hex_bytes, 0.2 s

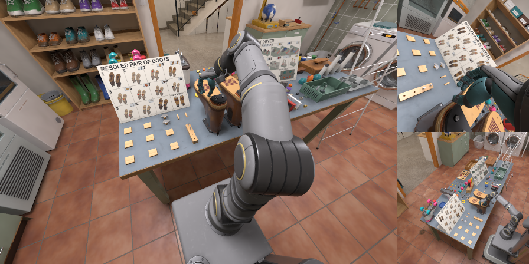R 31 309 470, -3 100 3, -73 -5 68, 20, tips 12 23 104, 20 56 106, 5 56 106. Base. Head -22 50. Camera 553, 0 77 64, 100 0 0

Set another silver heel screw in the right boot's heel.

8AF873A07800800800C03800800800800800800800800800800800800800800
